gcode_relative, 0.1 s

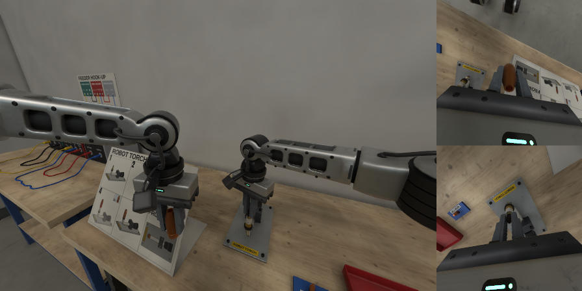R 509 5 133, 0 0 -100, 53 85 0, 10. L 349 169 208, 0 0 -100, 0 100 0, 25. Base. Camera 131 20 478, 92 20 -34, 21 -98 0

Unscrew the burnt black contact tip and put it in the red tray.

T1 G91 G1 X0.1 Y0.3 Z0.6 A0.2 B0.1 C12.0 S0.0
T2 G91 G1 X0.0 Y0.0 Z0.0 A0.0 B0.0 C0.0 S0.0
